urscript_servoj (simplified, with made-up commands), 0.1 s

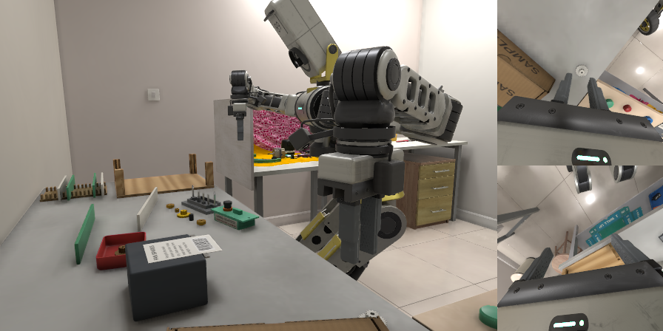R joints 100 52 -76 130 -71 103 -99, 309 -171 915, 0 0 -100, 0 100 0, 110. L joints 103 112 -86 69 -100 102 -95, 147 716 846, 0 0 -100, -77 -63 0, 31. Torso joints 261. Base. Camera 284 1124 1022, 0 -99 -17, -100 1 -2
right: servoj([1.7484, 0.9042, -1.3269, 2.2605, -1.2357, 1.7902, -1.7344])
right: rq_move(0)
left: servoj([1.7897, 1.9568, -1.5082, 1.2061, -1.7435, 1.7883, -1.6576])
left: rq_move(184)
set_torso([0.261])
set_base([0.000, 0.000, 0.0000])

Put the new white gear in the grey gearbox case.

right: servoj([1.7475, 0.9054, -1.3275, 2.2612, -1.2368, 1.7896, -1.7350])
left: servoj([1.7911, 1.9891, -1.6019, 1.1693, -1.7222, 1.6919, -1.7129])
set_base([0.000, 0.000, 0.0001])
